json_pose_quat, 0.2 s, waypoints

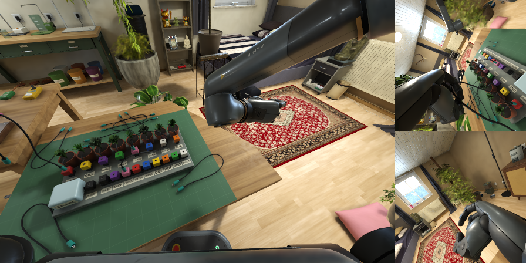R 501 -245 264, 83 -43 -35, -47 -88 -1, 5, tips 17 31 107, 25 62 109, 6 44 75, -13 40 66. L 375 509 310, 44 8 -89, -38 92 -11, 0, tips 16 -42 107, 24 -49 109, 6 -45 63, -14 -43 56. Base. Head -1 47. Camera 129 -2 526, 68 -2 -74, -3 -100 0
{"right": {"position": [0.501, -0.245, 0.264], "rotation": [0.132, 0.797, -0.201, 0.554], "gripper": 0.005, "thumb": [0.017, 0.031, 0.107], "index": [0.025, 0.062, 0.109], "middle": [0.006, 0.044, 0.075], "ring": [-0.013, 0.040, 0.066]}, "left": {"position": [0.375, 0.509, 0.310], "rotation": [0.231, -0.204, 0.951, -0.010], "gripper": 0.000, "thumb": [0.016, -0.042, 0.107], "index": [0.024, -0.049, 0.109], "middle": [0.006, -0.045, 0.063], "ring": [-0.014, -0.043, 0.056]}, "base": [0.000, 0.000, 0.000], "head": [-0.026, 0.828]}

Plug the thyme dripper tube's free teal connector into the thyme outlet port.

{"right": {"rotation": [0.131, 0.797, -0.201, 0.554], "gripper": 0.006, "ring": [-0.013, 0.041, 0.066]}, "left": {"position": [0.375, 0.510, 0.310], "thumb": [0.019, -0.052, 0.102], "index": [0.023, -0.040, 0.102], "middle": [0.006, -0.045, 0.064], "ring": [-0.013, -0.042, 0.057]}}
